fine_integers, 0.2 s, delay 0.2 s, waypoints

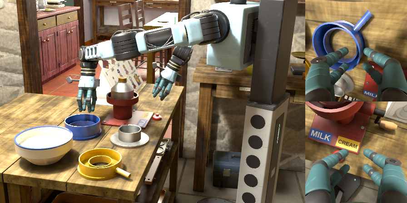R 371 54 98, 35 28 -90, 64 -77 1, 28, tips 18 -23 131, 19 22 131, -19 22 131, -19 -22 131. L 528 353 84, -12 23 -97, 44 -86 -26, 29, tips 19 22 131, 19 -23 131, -19 -23 131, -19 23 131. Base. Camera -511 1436 631, 52 -79 -33, -83 -56 2
37081,5409,9772,-27461,-9961,-6492,2841,1847,-2259,13124,1857,2202,13107,-1857,2212,13078,-1857,-2185,13079,52773,35292,8365,-28065,-6719,979,2889,1856,2247,13105,1857,-2262,13125,-1857,-2270,13127,-1857,2268,13123,0,0,0

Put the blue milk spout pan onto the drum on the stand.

35018,10497,6980,-22630,-15634,-6478,2921,1863,-2285,13116,1857,2197,13113,-1857,2205,13083,-1857,-2176,13084,52813,35293,8367,-28142,-6661,885,2851,1856,2219,13109,1857,-2283,13131,-1857,-2283,13131,-1857,2288,13129,-4,-11,-3
